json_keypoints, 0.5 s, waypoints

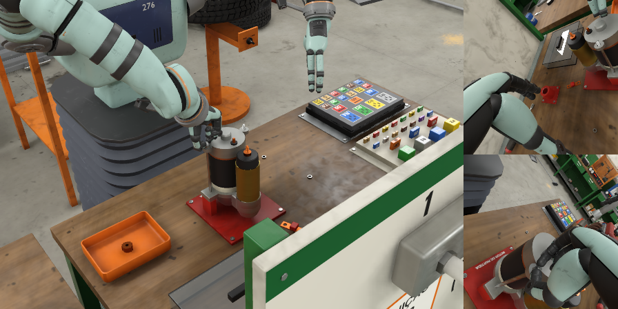R 421 -47 179, 0 0 -100, -28 96 0, 1, tips 15 28 90, 16 47 91, 6 36 56. L 444 212 252, 0 0 -100, -77 64 0, 81, tips 13 10 103, 18 -89 104, 3 -90 105. Base. Camera 1133 -520 795, -64 48 -60, 62 79 -3
{"right": {"points": [420.5, -47.5, 299.0, 423.8, -57.4, 179.0, 418.0, -37.5, 179.0], "thumb": [15.1, 28.4, 90.2], "index": [15.5, 47.1, 90.9], "middle": [5.6, 36.4, 55.7]}, "left": {"points": [444.0, 212.1, 371.7, 405.0, 244.2, 251.8, 482.4, 180.0, 251.6], "thumb": [12.6, 10.3, 103.2], "index": [17.9, -89.5, 104.1], "middle": [3.5, -89.5, 105.2]}, "base": [0.0, 0.0, 0.000]}

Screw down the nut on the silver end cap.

{"right": {"points": [422.2, -47.7, 299.0, 415.3, -55.1, 179.0, 429.3, -40.8, 179.0], "thumb": [15.4, 35.8, 86.8], "index": [16.3, 41.5, 87.8], "middle": [5.6, 37.0, 53.7]}, "left": {"points": [443.8, 212.7, 372.1, 404.9, 244.8, 252.2, 482.3, 180.6, 252.1], "thumb": [12.7, 10.3, 103.2], "index": [17.9, -89.4, 104.1], "middle": [3.5, -89.7, 105.1]}, "base": [-0.2, 0.0, 0.000]}
